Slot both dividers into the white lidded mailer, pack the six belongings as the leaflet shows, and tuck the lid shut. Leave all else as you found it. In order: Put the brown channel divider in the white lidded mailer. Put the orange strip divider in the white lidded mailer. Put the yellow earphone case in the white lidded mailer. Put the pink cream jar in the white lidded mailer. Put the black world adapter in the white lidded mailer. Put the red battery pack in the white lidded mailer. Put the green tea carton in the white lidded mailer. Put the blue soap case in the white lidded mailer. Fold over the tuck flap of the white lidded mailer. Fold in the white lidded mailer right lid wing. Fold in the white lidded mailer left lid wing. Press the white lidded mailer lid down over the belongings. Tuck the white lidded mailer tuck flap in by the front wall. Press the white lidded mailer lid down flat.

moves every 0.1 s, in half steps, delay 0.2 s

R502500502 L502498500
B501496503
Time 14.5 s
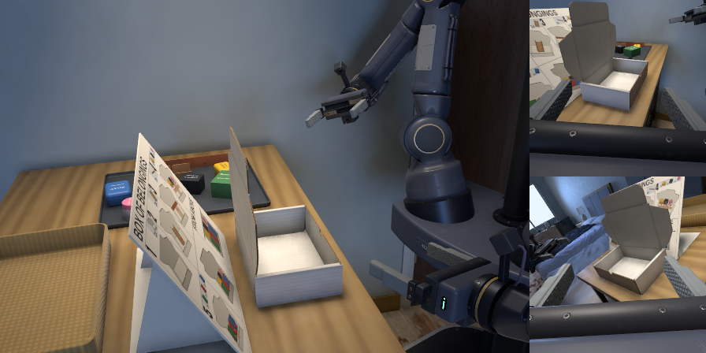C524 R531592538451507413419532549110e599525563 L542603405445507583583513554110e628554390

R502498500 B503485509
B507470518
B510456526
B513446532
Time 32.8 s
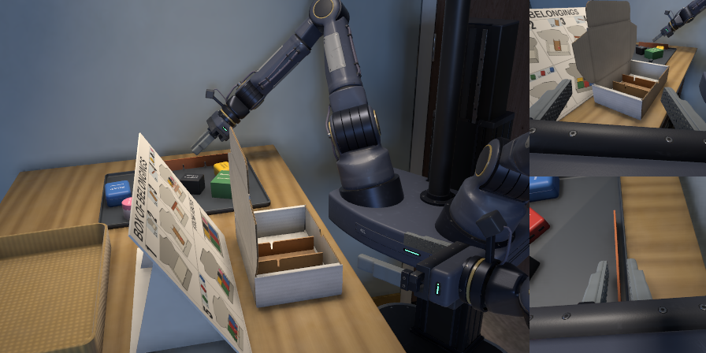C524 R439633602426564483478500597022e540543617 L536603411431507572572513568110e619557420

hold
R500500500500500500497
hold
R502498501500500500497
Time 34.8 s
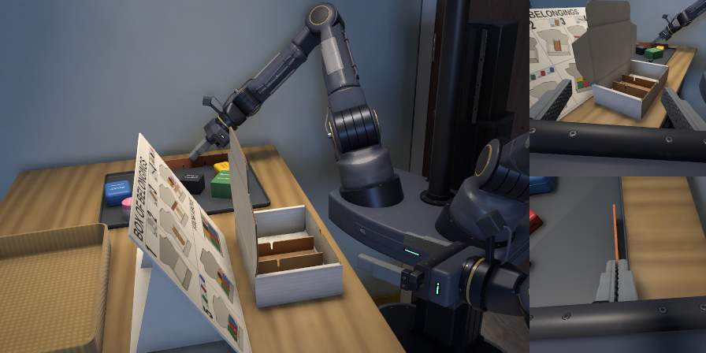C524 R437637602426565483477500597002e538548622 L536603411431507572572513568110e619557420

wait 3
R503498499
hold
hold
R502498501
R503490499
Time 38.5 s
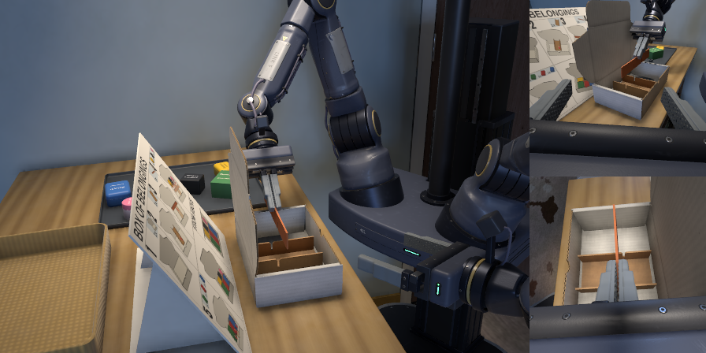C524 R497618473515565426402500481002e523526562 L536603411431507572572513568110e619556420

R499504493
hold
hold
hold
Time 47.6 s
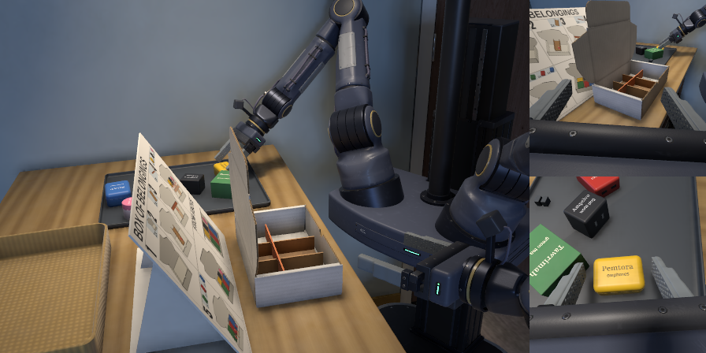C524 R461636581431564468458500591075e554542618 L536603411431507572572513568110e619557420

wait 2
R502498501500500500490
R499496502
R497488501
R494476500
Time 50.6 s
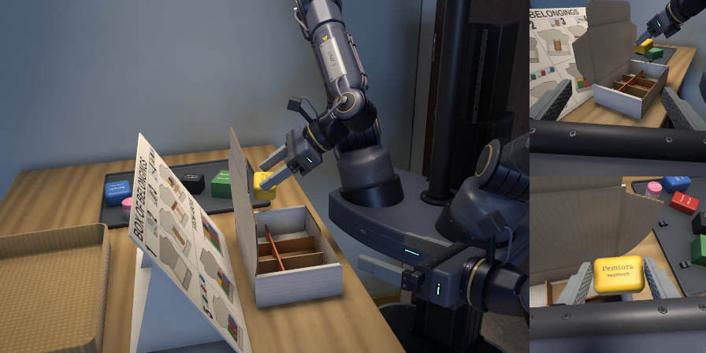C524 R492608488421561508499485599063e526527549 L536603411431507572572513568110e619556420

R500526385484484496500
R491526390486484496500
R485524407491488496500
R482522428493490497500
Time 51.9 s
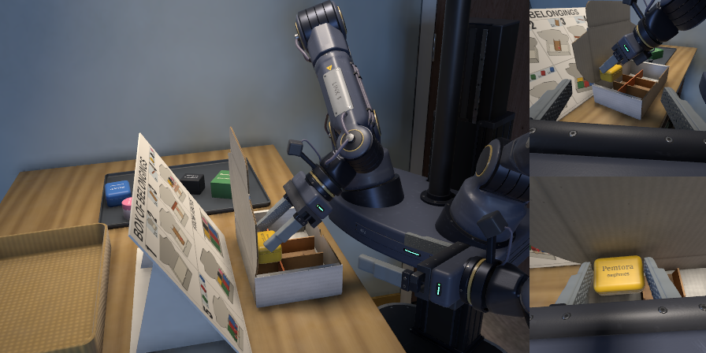C524 R491619449425564486482500598063e525537522 L536603411431507572572513568110e619556420

R500538504500502500500
R501544503
R501548503
R501542503
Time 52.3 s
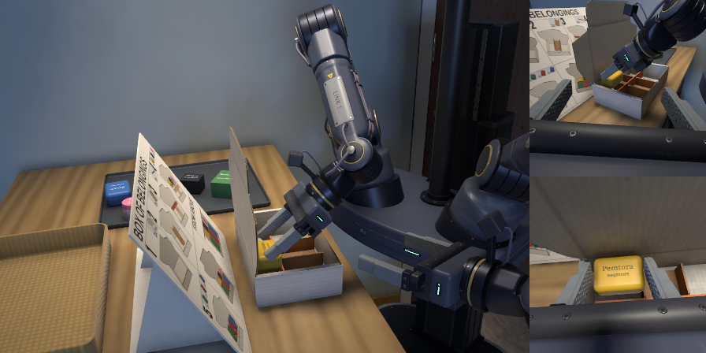C524 R491625450425564486483500598063e525538520 L536603411431507572572513568110e619556420

R501532503
R501518503
R500512504500500500510
R498504504500500500505
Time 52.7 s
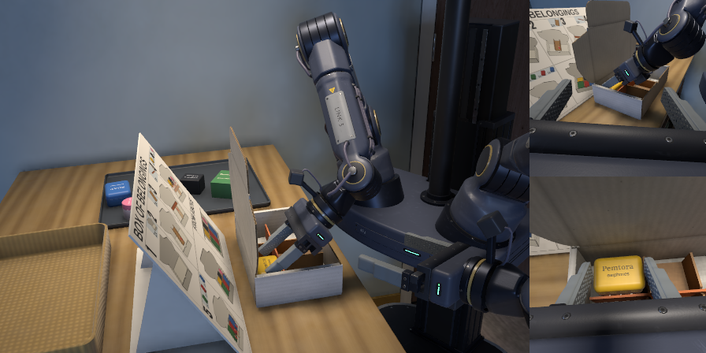C524 R491633450424564486482500598063e525542515 L536603411431507572572513568110e619556420

R499500502
hold
hold
hold
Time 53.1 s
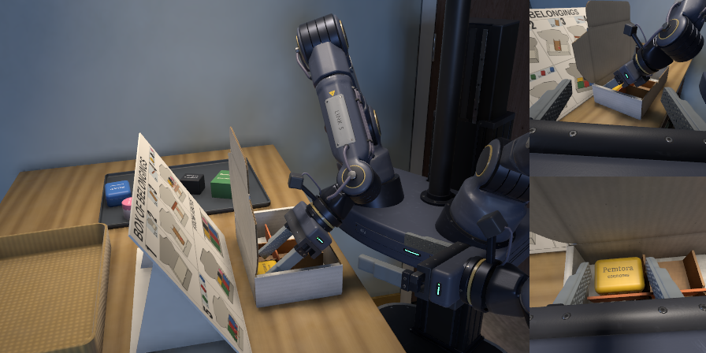C524 R491634450424564487483500598073e525543514 L536603411431507572572513568110e619556420

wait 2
R500488504
R500476506
R499460519501500498500
R496454535502498494500
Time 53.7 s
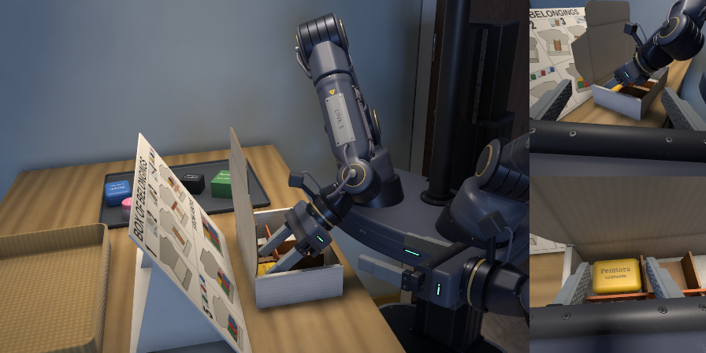C524 R491633450424564487482500598068e525542514 L536603411431507572572513568110e619556420

R492454562504496491500
R491462583505496487500
R492470603507496483500
R493480616508494480497
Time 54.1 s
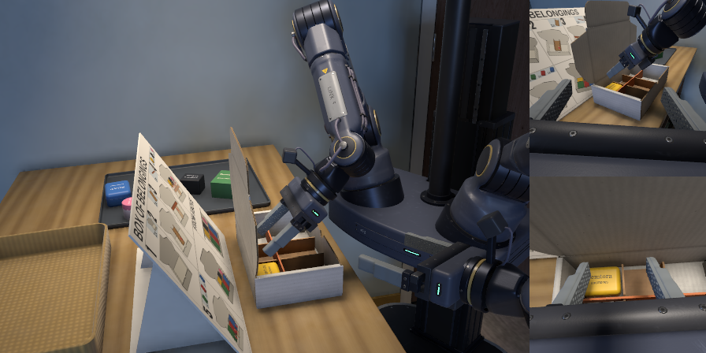C524 R490624459428568487481499598068e523536525 L536603411431507572572513568110e619556420

R494492619509492478500
R495498621510492476500
R491504620510494476500
R483508619508494480497
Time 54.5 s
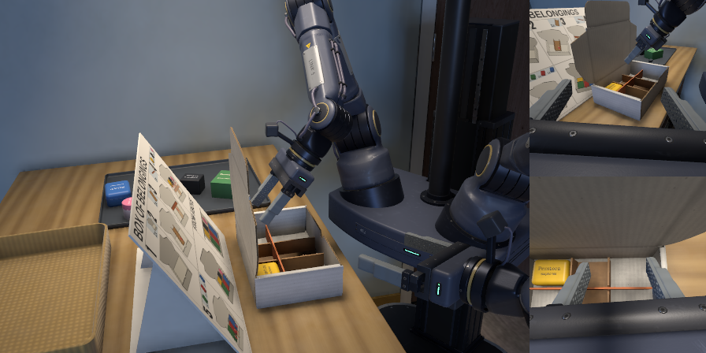C524 R488621482439578487475496597066e521529549 L536603411431507572572513568110e619556420

R469512611507494483500
R455512603505496489500
R436514592502494494500
R421512580498492499500
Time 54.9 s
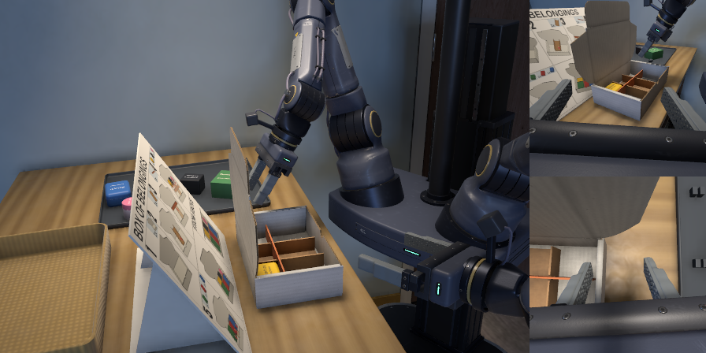C524 R483623505450586489470495595062e524527572 L536603411431507572572513568110e619556420

R408510566494490504500
R396508552492490508500
R391508539490488513500
R387508531489488517500
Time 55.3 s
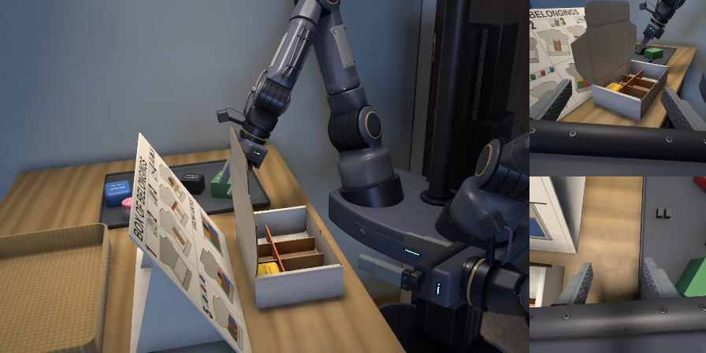C524 R466626520451586484465497593062e529527581 L536603411431507572572513568110e619556420

R383506527487488521500
R384504519487488521500
R389504512488488519500
R390506510490490518500
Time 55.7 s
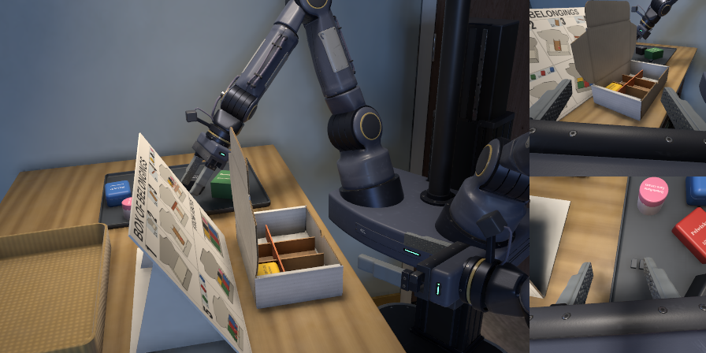C524 R443628526443578473457500590062e523528578 L536603411431507572572513568110e619556420

R397506507491490516500
R407504505492490514500
R424502505493492512500
R446500504494494508500
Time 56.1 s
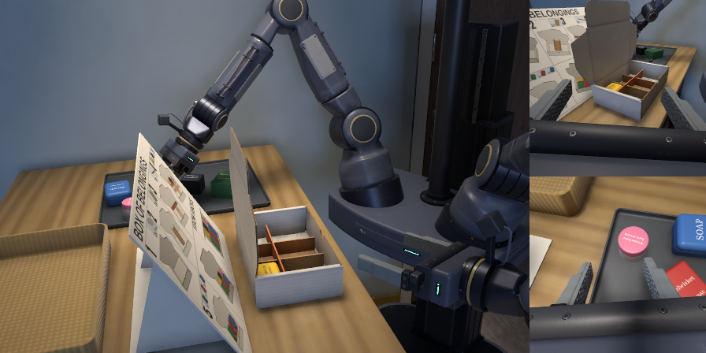C524 R421629528437569464450500587062e509534577 L536603411431507572572513568110e619556420

R472496499496496505500
hold
hold
hold
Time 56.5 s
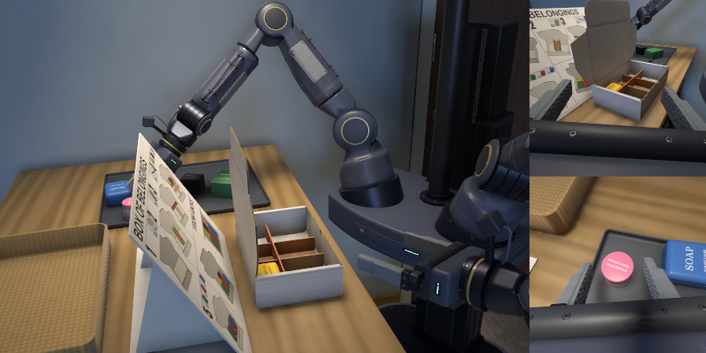C524 R411630529435565460447500585062e501542585 L536603411431507572572513568110e619556420

hold
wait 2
R503500499
hold
hold
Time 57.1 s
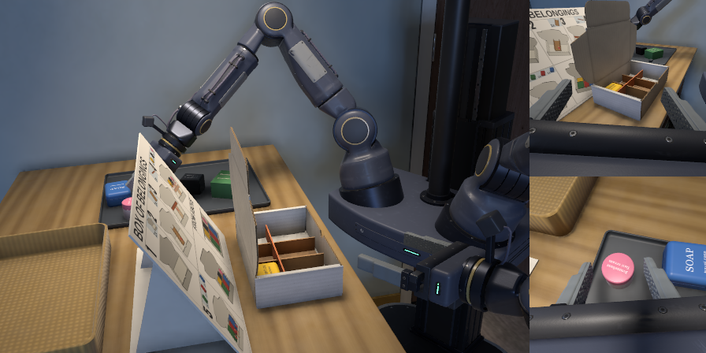C524 R411630528435564460447500585062e501542585 L536603411431507572572513568110e619556420

R502498501
hold
R500500500
R496506498
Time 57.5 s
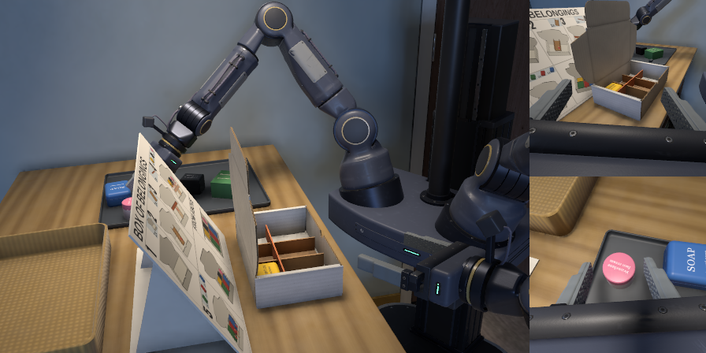C524 R412630528435564460447500585062e501542584 L536603411431507572572513568110e619556420

R493512495
R490518494
R490522494
R492518494e484508476
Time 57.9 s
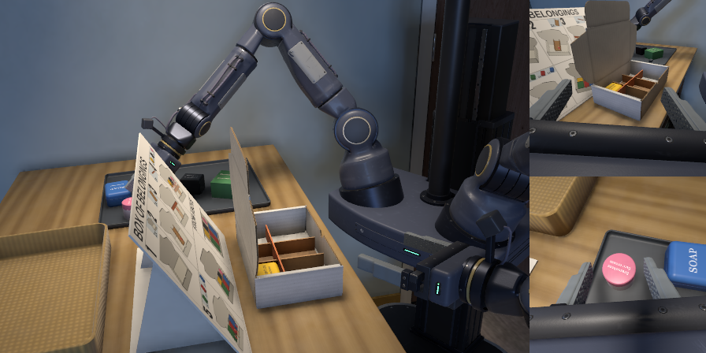C524 R411631527435564459447500585062e500542582 L536603411431507572572513568110e619556420

R494508498e490506487
R497504501e493504495
Re497502497
hold
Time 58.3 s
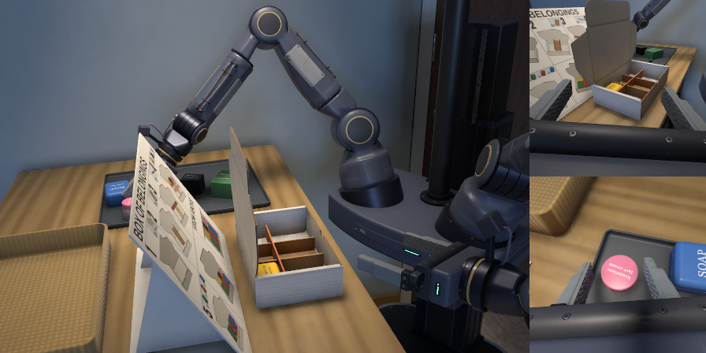C524 R409635526435564459447500585062e497543578 L536603411431507572572513568110e619556420

R502498501500500500476
hold
hold
hold
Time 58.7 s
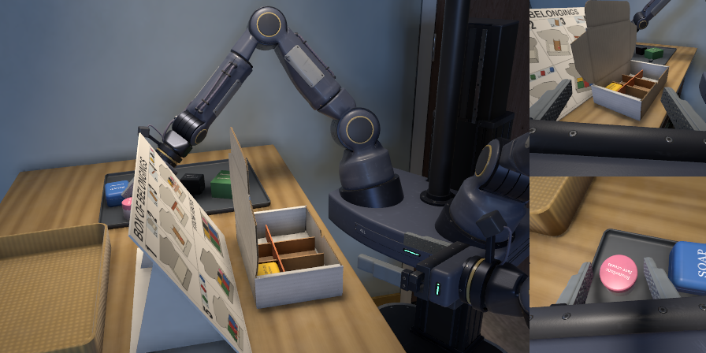C524 R408635526435564460447500585062e497543577 L536603411431507572572513568110e619556420

hold
hold
R502498501500500500491
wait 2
R504490502
R508478501
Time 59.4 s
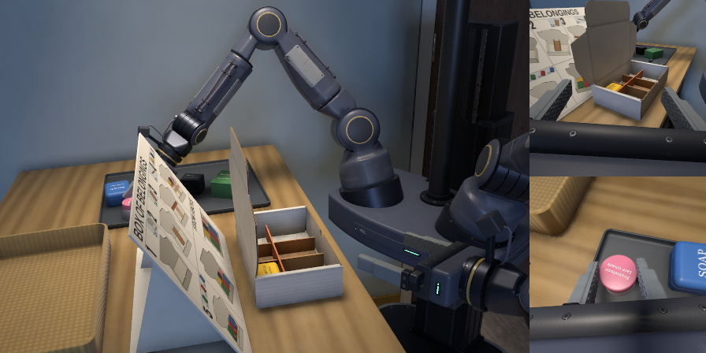C524 R409635526435565460447500585044e497543577 L536603411431507572572513568110e619556420

R521466502500504500500
R537456500503506499500
R559446494504510495500
R576448495506512492500e576448478
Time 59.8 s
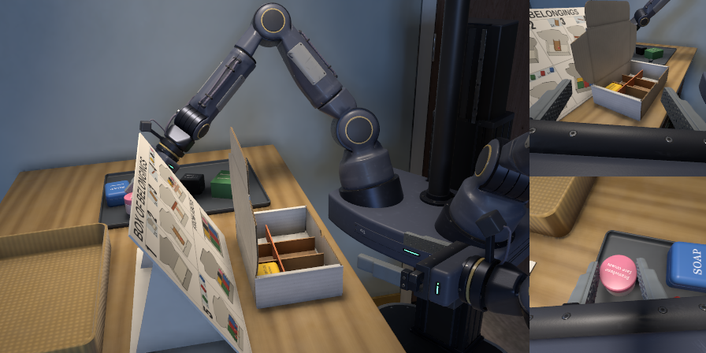C524 R411631526435565461449500586044e499542579 L536603411431507572572513568110e619556420

R587456493506514492500e581450477
R587468493506514492500
R593474495506516492500
R603478493506518492500
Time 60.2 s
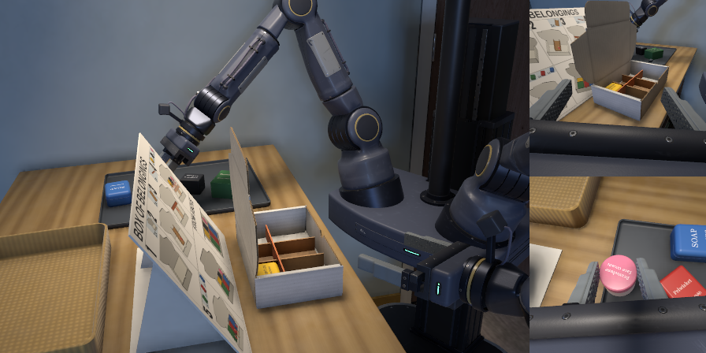C524 R427621525435569469456499590044e514531575 L536603411431507572572513568110e619556420

R613478489507518494500
R615480485507516494500
R614484480504514495500
R615484474503514499500
